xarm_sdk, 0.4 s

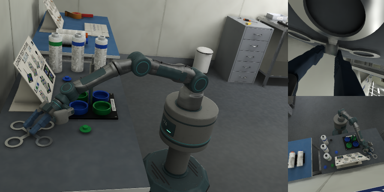R 966 51 789, 77 38 -50, -44 90 0, 34. Base. Camera 1097 1118 1584, -48 -74 -48, -87 47 15
arm.set_servo_cartesian([966.2, 51.0, 788.7, -179.8, 59.8, -153.4])
arm.set_gripper_position(322)
base.move(0.0, 0.0, 0.0)

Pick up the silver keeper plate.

arm.set_servo_cartesian([954.4, 57.3, 839.7, -179.9, 59.6, -153.4])
arm.set_gripper_position(229)
